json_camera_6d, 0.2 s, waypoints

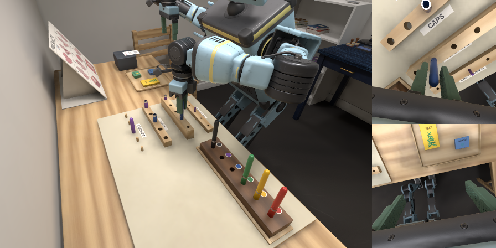R -79 -428 985, -2 78 63, -47 -57 68, 110. L -15 -58 755, -3 78 63, 39 -57 72, 23. Base. Camera 534, 2 -78 -63
{"right": {"position": [-0.079, -0.428, 0.985], "rotation": [-0.884, 0.278, -0.375, -0.466, -0.565, 0.681], "gripper": 0.110}, "left": {"position": [-0.015, -0.058, 0.755], "rotation": [-0.919, -0.269, 0.287, 0.392, -0.571, 0.721], "gripper": 0.023}, "base": [0.000, 0.000, 0.000]}

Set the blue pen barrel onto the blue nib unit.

{"right": {"position": [-0.079, -0.428, 0.984], "rotation": [-0.884, 0.278, -0.375, -0.466, -0.565, 0.680], "gripper": 0.110}, "left": {"position": [-0.015, -0.058, 0.755], "rotation": [-0.923, -0.264, 0.280, 0.383, -0.576, 0.722], "gripper": 0.025}, "base": [0.000, 0.000, 0.000]}
